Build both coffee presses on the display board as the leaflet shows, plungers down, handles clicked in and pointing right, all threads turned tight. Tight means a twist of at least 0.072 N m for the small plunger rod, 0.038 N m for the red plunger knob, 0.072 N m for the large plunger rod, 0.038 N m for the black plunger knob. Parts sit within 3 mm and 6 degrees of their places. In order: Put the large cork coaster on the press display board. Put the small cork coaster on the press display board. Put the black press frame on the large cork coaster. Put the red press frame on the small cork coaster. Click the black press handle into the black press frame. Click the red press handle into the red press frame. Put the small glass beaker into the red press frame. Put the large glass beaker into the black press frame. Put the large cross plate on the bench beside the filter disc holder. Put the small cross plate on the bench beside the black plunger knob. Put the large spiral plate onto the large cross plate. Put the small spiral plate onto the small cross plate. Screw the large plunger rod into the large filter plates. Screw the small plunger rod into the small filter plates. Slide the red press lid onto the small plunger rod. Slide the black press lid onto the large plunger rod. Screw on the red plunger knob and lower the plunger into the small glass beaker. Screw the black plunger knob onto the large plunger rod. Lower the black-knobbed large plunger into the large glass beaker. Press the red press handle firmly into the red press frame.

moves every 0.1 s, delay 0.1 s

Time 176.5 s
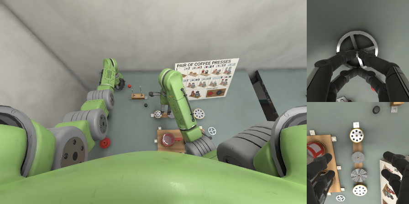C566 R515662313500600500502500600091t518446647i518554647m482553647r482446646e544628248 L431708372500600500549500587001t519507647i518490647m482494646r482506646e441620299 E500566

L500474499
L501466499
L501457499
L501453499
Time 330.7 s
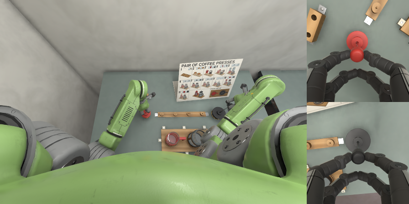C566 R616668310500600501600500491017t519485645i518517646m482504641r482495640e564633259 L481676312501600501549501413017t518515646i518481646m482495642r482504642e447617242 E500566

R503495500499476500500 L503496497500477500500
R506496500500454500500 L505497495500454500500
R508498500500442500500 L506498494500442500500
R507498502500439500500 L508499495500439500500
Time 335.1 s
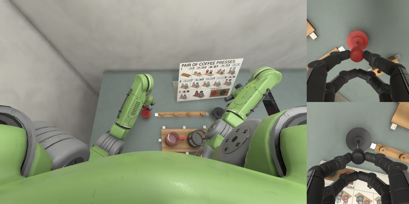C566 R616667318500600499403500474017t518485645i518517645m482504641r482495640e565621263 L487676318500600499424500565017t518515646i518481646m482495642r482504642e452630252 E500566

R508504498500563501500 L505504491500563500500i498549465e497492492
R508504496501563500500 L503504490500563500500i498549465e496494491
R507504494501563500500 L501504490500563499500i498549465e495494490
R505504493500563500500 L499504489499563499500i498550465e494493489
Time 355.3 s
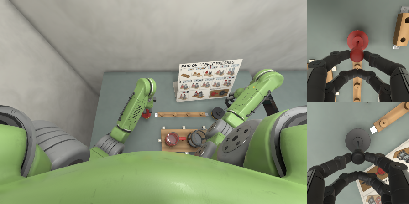C566 R620670317500600499424500565017t518484645i518517645m482504641r482495640e567625264 L489678314500600500512500599017t518514646i518481646m482495642r482504642e451632249 E500566

R502503490500563500500 L495504490499563500500
R499503490500563500500 L493504491499563500500
R497503490500563500500 L491504492499563500500
R495503490500563500500 L490505494499563499500
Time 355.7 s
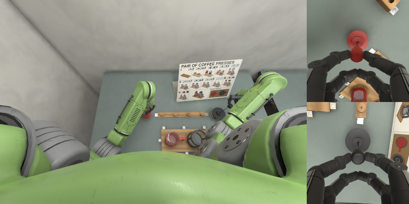C566 R621670314499600500501500600017t518484645i518517645m482504641r482495640e568629263 L487678311499600501584500555017t518514646i518481646m482495642r482504642e449629245 E500566

R494504491500563500500 L490505496499563500500
R492505492500563500500 L489506498499563500500
R491506494499563500500 L489507500499563500500
R490507496499563500500 L490507503499563500500
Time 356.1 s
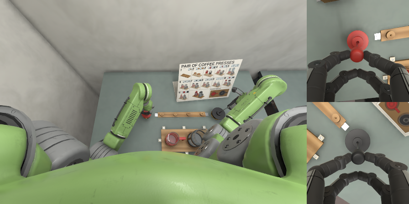C566 R619670311500600501577499564017t518485645i518517645m482504641r482495640e566633261 L484678310500600502596500472017t518514646i518481646m482495642r482504642e447626242 E500566

R490507498499560501500t501538474i499447458 L492508504498559501500
R492507499499540501500 L494508503498539501500
hold
L499507498499504501500
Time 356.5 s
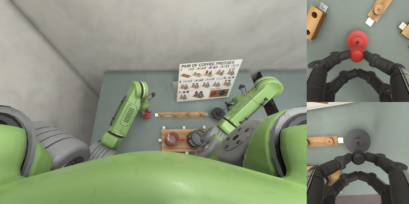C566 R616670310500600502600500495017t518485645i518518645m482504641r482495640e565636260 L481679312501600501551501414017t518514646i518481646m482495642r482504642e448623243 E500566

Rt501538475i499447458 L499507498
Ri499447458
R499506500i499447458
R499500500i499447458 L499501498
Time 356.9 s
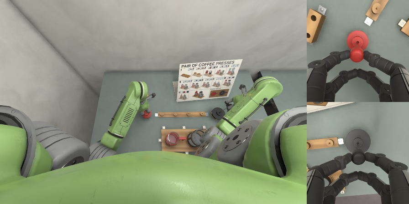C566 R616670310501600502600499492017t518485645i518518645m482504641r482495640e564636260 L481678312502600502549501413017t518514646i518481646m482495642r482504642e447623242 E500566

R498495500i499447458 L499496498
R498495500i499447458 L499495499
R500496499500497500500i499447457 L500496500499497501500
R503497498500477500500i499447457 L502499496500476501500
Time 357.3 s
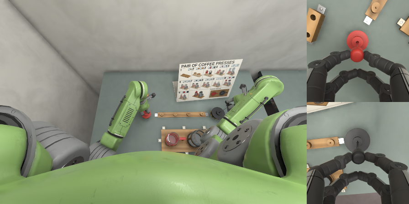C566 R615669309500600500600500492017t519485645i518518646m482504641r482495640e564634259 L481677311501600501549500413017t518514646i518481646m482495642r482504642e446622241 E500566

R506497498500454500500i499447457 L504499493500454500500
R507498500500441500500i499447457 L507499494501441500500
R507500503501439500500i499447457 L508499496500439500500
R507500506501439500500i499447457 L509500499500438500500
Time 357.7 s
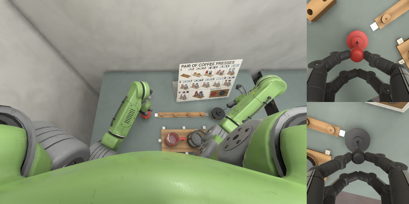C566 R618668309500600500590500544017t519485645i518518646m482504641r482495640e565632260 L483677309500600500586501450017t518514646i518481646m482495642r482504642e447624242 E500566

R506499507500439500500 L508500501500438500500
R504498507500438499500 L508500502500439500500
R501499507501442500500 L506501503500443500500
R500505504501463500500 L504506502501463500500
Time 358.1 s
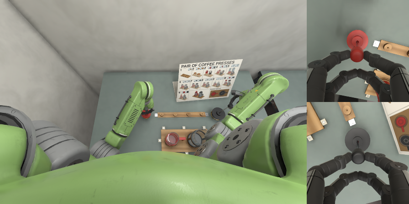C566 R620669312499600500524501597017t519485645i518518646m482504641r482495640e567628262 L486677310499600500594501534017t518514646i518481646m482495642r482504642e448628244 E500566

R499510500500489500500 L500511499501489500500
R498508495500522499500 L496509496500521500500t501466479i499550465r500465473
R497508491500547500500 L492508494499546500500
R496508491500560500500 L490508496499560500500t501465479i499550465m500535473r500465472
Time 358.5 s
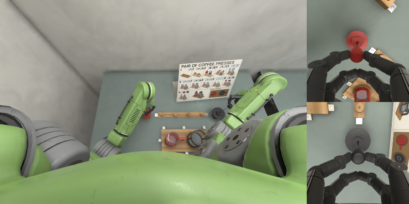C566 R621670314500600500503500600017t519485645i518518645m482504641r482495640e568628263 L488679311499600501585500553017t518514646i518481646m482495642r482504642e449630246 E500566

R494507492499563500500 L490508497498563500500i499551464r500464471
R492507493499564501500 L490508499498564500500
R490507494499564501500 L489508501498564501500t499464477i500551465m500536472
R490507496498563500500 L490508502499563501500
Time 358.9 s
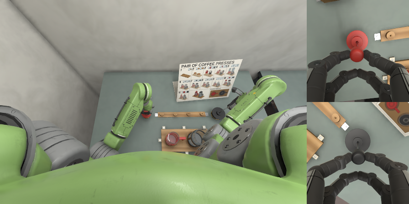C566 R619670311500600502577499564017t518485645i518518645m482504641r482495640e566632261 L484679310500600502596500472017t520514646i518481646m482495642r482504642e448627243 E500566

R490507498498560500500 L491508503498559501500
R493507499498540501500 L494508502498539501500
R496507499 L497508500498517501500
R498507499498505501500 Li500552463m500536471r500463470
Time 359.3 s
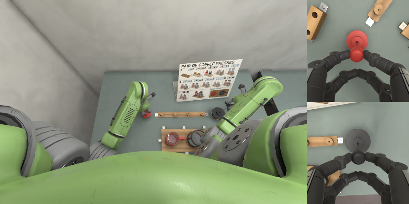C566 R616670310501600502600499495017t518485645i518518645m482504641r482495640e564635260 L481679312501600502551501414017t519514646i518481646m482495642r482504642e447624242 E500566

Re495491495
Re495490495
hold
hold
R499502499 L499502498
